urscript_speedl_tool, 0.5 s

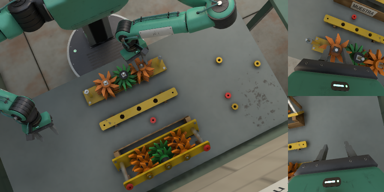R -393 1208 30, 22 86 -46, -90 0 -43, 57. L 2 1222 349, 30 86 -41, -81 1 -59, 40. Base. Camera 1367, 1 99 17, 100 -1 0

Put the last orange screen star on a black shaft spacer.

speedl(in_tool([0.000, -0.001, -0.001, 0.00, 0.00, 0.00]), a=5) # right
rq_move(122) # right
speedl(in_tool([-0.012, -0.001, 0.018, 0.00, 0.00, 0.00]), a=5) # left
rq_move(134) # left
set_base([0.000, 0.000, 0.000])
